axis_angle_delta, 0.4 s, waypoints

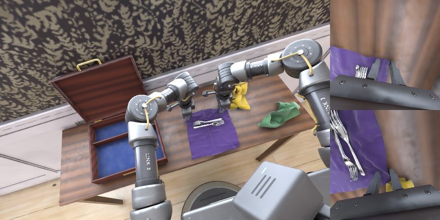R 548 -149 13, -5 -1 -100, 99 -15 -5, 27. L 568 36 13, -4 0 -100, 99 -15 -4, 28. Base. Camera 128 145 883, 51 -1 -86, -26 -95 -15

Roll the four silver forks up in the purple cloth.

right position: -0.3 0.1 -0.1; rotation: 0.72 -0.15 0.68 0.3; gripper: 1.5
left position: -0.2 0.1 -0.1; rotation: -0.42 0.89 -0.16 0.2; gripper: 1.6
base: 0.0 0.0 0.0
